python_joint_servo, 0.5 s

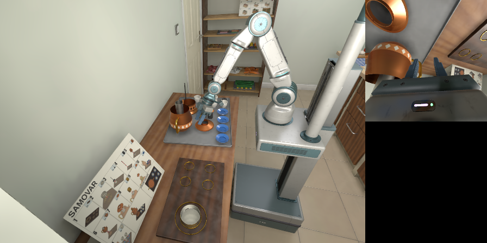R joints 12 24 24 131 5 3 -27, 509 116 158, 38 23 -90, -52 85 0, 39. Torso joints 565. Camera 304 965 827, 27 -75 -61, -96 -28 -8
arm.servo_j([0.201, 0.418, 0.427, 2.285, 0.080, 0.045, -0.475])
arm.gripper.move(0.039)
torso.move(0.565)

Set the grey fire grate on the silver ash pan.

arm.servo_j([0.678, 0.516, 0.626, 2.227, -0.010, 0.029, -0.592])
